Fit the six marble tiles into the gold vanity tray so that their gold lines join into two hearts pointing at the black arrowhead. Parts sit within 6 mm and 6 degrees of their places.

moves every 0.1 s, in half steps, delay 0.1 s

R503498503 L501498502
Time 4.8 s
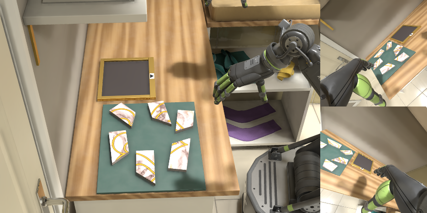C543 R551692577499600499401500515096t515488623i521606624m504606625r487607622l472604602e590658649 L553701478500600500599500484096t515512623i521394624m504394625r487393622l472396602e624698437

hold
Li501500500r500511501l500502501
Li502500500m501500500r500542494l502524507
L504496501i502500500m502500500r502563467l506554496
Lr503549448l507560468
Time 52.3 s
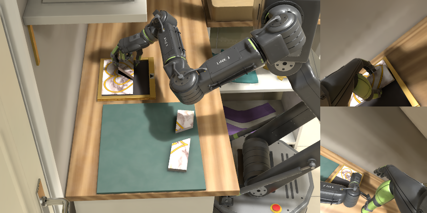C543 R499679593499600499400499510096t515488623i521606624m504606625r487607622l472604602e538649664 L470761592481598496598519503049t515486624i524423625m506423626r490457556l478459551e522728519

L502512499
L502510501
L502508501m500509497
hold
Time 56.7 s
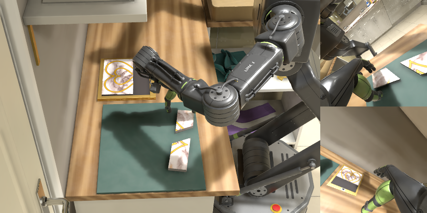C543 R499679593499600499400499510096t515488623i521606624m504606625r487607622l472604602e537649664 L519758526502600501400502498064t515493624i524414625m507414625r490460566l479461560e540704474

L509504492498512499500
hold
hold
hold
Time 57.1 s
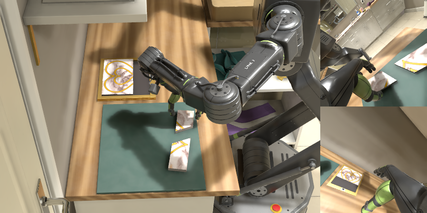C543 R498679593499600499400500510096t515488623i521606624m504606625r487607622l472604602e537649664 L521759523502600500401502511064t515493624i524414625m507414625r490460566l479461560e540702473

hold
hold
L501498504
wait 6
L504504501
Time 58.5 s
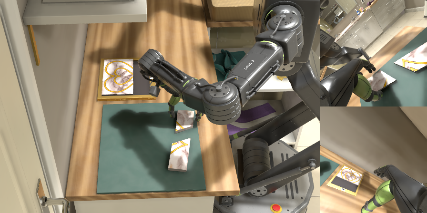C543 R499679593499600499400499510096t515488623i521606624m504606625r487607622l472604602e537649664 L521762523502600500401502511064t515493624i524414625m507414625r490460566l479461560e540703473

L502510501t500495500i500505500m500505500
L501508502
L501506502t500495500i500505500m500505500
Lt500496500i500505500m500505500
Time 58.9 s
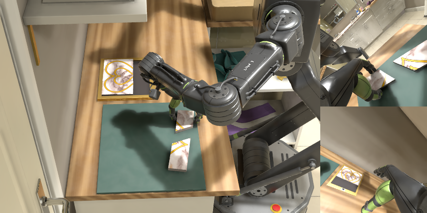C543 R499679593499600499400499510096t515488623i521606624m504606625r487607622l472604602e537649664 L521765523502600500401502511055t515489624i524419626m507418625r490460566l479461560e540704474

Lt500496500i500505500m500505500
Lt500501500i500501500m500505500
Lt500497500i500501500m500501500
L502496501t501490499i500503499m500503499r500500498l500499498
L502486501t501484498i499507499m500505498r500500497l500500497
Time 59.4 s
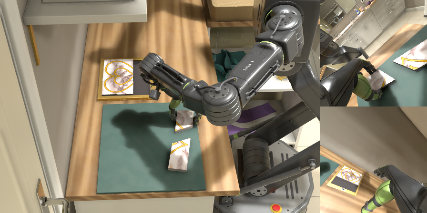C543 R499679593499600499400499510096t515488623i521606624m504606625r487607622l472604602e537649664 L521765523502600500401502511052t515488624i524422626m507422626r490460566l479461560e540704474

L501476502t501485498r500500497l501500497
L500464506t501485498i499509499m499508498r500500497l501500497
L499456512r500500497e491474504
L487460532499498502500r500500497l500500498e474468517
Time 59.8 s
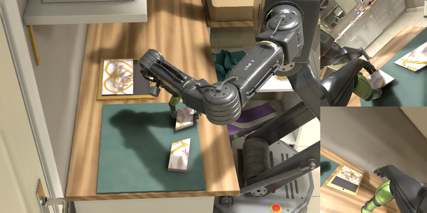C543 R499679592499600499400499510096t515488623i521606624m504606625r487607622l472604602e537649664 L521761523502600500401502511049t515486624i524422625m506422625r490460563l479461556e540703473

L473470557499496502500r500500497l500500498e455480539
L460484580499496502500
L451494596499496504500t500485498r500499497l500499498
L449498604499494504500
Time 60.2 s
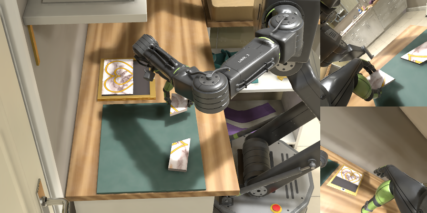C543 R499679593499600499400499510096t515488623i521606624m504606625r487607622l472604602e537649665 L515754534501600500400501509049t515486624i523422625m506422625r490460559l479461553e531699481

L448498606501494504500
L449500604501494504500r499499499l500499499e449502596
L449502604501494504500e456498600
L448506606500494506500e462500608
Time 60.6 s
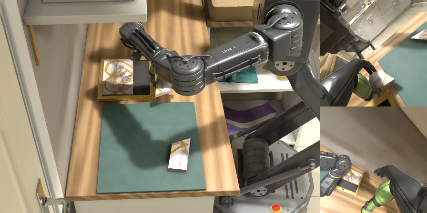C543 R498679593499600499400499510096t515488623i521606624m504606625r487607622l472604602e537649664 L503755557499600499400499504049t515486624i523422625m506422625r490459557l479459552e519700501

L449510604500494506500m500507499r500498499l500499499
L449512602501494504500
L451514598501494504500
L459514582501496504500
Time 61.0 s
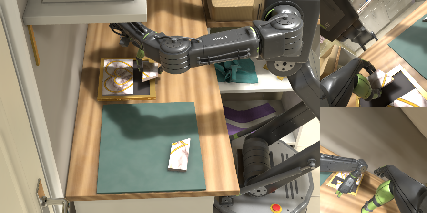C543 R498679593499600499400499510096t515488623i521606624m504606625r487607622l472604602e538649664 L491757580496600499400496499049t515486624i523422625m506422625r490457556l478458551e512701526

L470512560501498504500
L481508536501498504500
L491504516
L497502503
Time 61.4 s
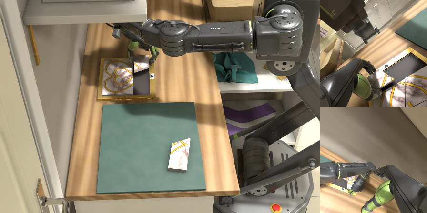C543 R499679593499600499400499510096t515488623i521606624m504606625r487607622l472604602e538649664 L484760594495600499400495497049t515486624i523422625m506422625r490457556l478458551e513702546

hold
hold
hold
hold
hold
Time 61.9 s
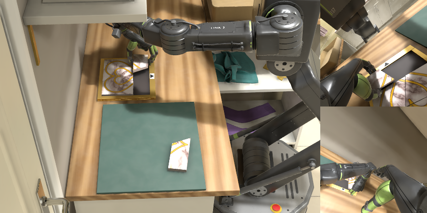C543 R499679593499600499400499510096t515488623i521606624m504606625r487607622l472604602e538649664 L483761595494600499400494497049t515486624i523422625m506422625r490457556l478458551e513703547

L503496497
hold
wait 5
L504500501
L506502502
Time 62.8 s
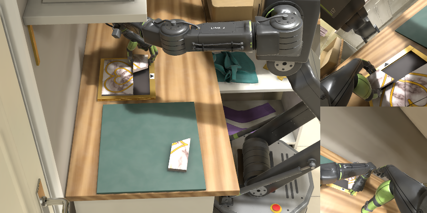C543 R499679593499600499400499510096t515488623i521606624m504606625r487607622l472604602e538649664 L483760594494600499400494497049t515486624i523422625m506422625r490457556l478458551e513702547

L504504501
L502506499502500501500
L504508499
L502508499
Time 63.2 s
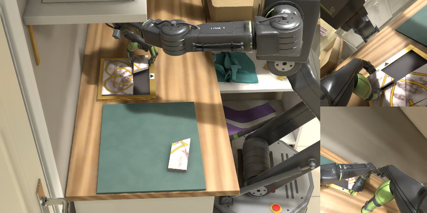C543 R499679593499600499400499510096t515488623i521606624m504606625r487607622l472604602e538649664 L484762595494600500400494497049t515486624i523422625m506422625r490457556l478458551e513703547

L502506501
hold
hold
L502498501
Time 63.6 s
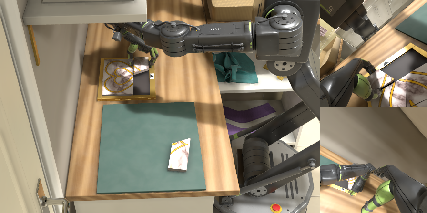C543 R499679593499600499400499510096t515488623i521606624m504606625r487607622l472604602e538649664 L484764595494600500400494497049t515486624i523422625m506422625r490457556l478458551e513704547

L502500499
hold
L502500499
hold
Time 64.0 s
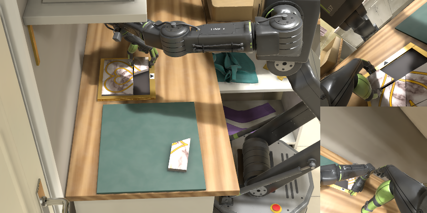C543 R499679593499600499400499510096t515488623i521606624m504606625r487607622l472604602e538649664 L484764595494600500400494497049t515486624i523422625m506422625r490457556l478458551e513704547

hold
Lt500492499i500504499m500504499
Lt500499500i500500501m500501500
Lt500502500i500498500m500498500
Lt500504500i500496500m500495500
Lt500506500i500492500m500492500r500501502l500501501
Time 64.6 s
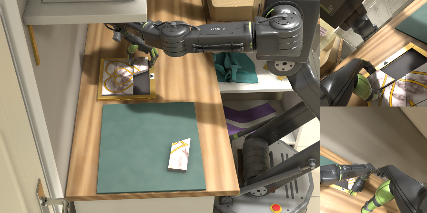C543 R499679593499600499400499510096t515488623i521606624m504606625r487607622l472604602e538649664 L484764595494600500400494497052t514488624i524421625m506421625r490457556l478458551e513704547

Li500492500m500491500r500503504l501503503
Lt501502500i500493500m500493500r500501505l500501504
Li500495499m500495500r500501503l500501503
L502494499r500500502l501501505
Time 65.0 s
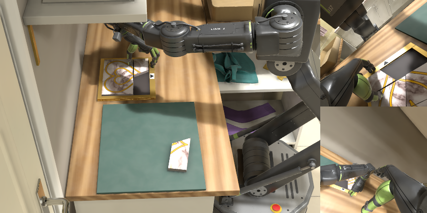C543 R499679593499600499400499510096t515488623i521606624m504606625r487607622l472604602e538649664 L484764595494600500400494497065t515493624i524413625m506413625r490459560l478460554e513704547

L502484499i500500499r500500502
L503470497500500500500i500503500m500501500r500500502l501500504e497480495
L504458493i500503501m500503500r500500502l500500502e494476492
L509458478r500500502e492478469
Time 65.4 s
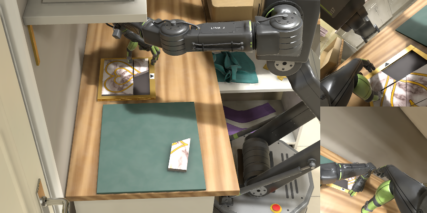C543 R499679593499600499400499510096t515488623i521606624m504606625r487607622l472604602e538649664 L484760595494600500400494497066t515493624i524413625m506411625r490459563l479461559e513702546

L516466451501502498500m500502500r500500502
L523478421501504498500
L530490396501504498500r500501501
L534496383499504498500r500501501e511488382
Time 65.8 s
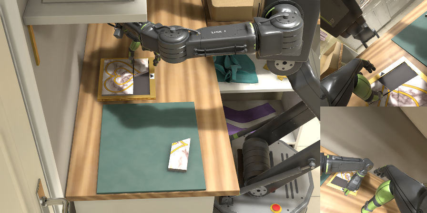C543 R499679593499600499400499510096t515488623i521606624m504606625r487607622l472604602e537649664 L487754582494600500400494499064t515493624i524414625m506414625r490459565l478461559e512699532

L536498377499506496500e522474383
L538498378499506496500e530482390
L537498380499506496500e538496399
L535498379499506496500e545492405
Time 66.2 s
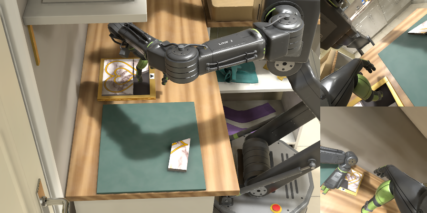C543 R499679593499600499400499510096t515488623i521606624m504606625r487607622l472604602e538649664 L495753555496600500400496503064t515493624i524414626m506414625r490460566l479461559e516696506

L536500377499504496500e549480410
L535498379499504498500e553478418
L537500380499506496500e560490422
L537504380499506496500e562498431
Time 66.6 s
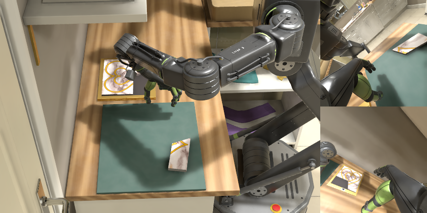C543 R498679592499600499400500510096t515488623i521606624m504606625r487607622l472604602e537649664 L503754529498600500400498507064t515493624i524414626m506414625r490460566l479461559e528693485

L537508380499506498500e567498434
L536510383499506498500
L536512385497504497500
L532512397497504497500
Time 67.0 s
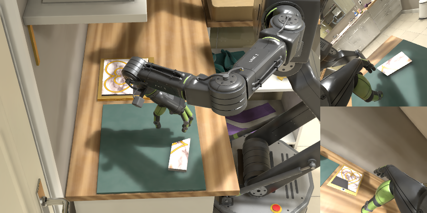C543 R499679592499600499400499510096t515488623i521606624m504606625r487607622l472604602e538649664 L510756502500600501401500511064t515493624i524414626m506414625r490460566l479461559e543692470

L525510420499504498500
L516508446
L509504469498502499500
L505502489
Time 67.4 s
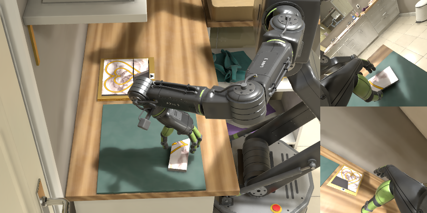C543 R499679592499600499400499510096t515488623i521606624m504606625r487607622l472604602e538649665 L515759486502600500401502513064t515493624i524414626m506414625r490460566l479461559e553693464

hold
hold
hold
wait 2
L501496504
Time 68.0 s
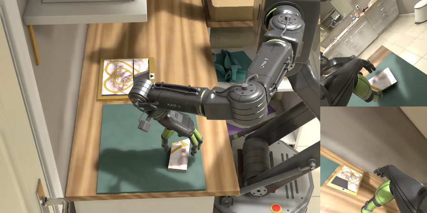C543 R499679593499600499400499510096t515488623i521606624m504606625r487607622l472604602e538649665 L515759485502600500401502514064t515493624i524414626m506414625r490460566l479461559e554694463

hold
hold
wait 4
L503504503
L503510503
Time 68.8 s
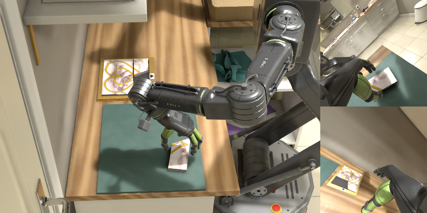C543 R499679593499600499400499510096t515488623i521606624m504606625r487607622l472604602e538649665 L515759485502600500401502514064t515493624i524414626m506414625r490460566l479461559e554693463

L501514502
L501516502
L501516502
L501512502t500495500i500505500m500505500
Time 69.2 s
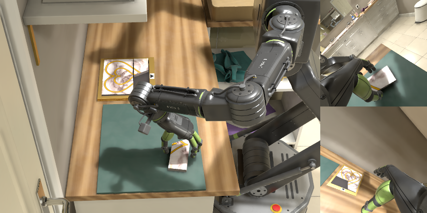C543 R498679593499600499400499510096t515488623i521606624m504606625r487607622l472604602e538649665 L515763486502600499401502514064t515493624i524414626m506414625r490460566l479461559e553694464

L501508502
L501504502t500495500i500505500m500505500
Lt500495500i500505500m500505500
Li500505500m500505500
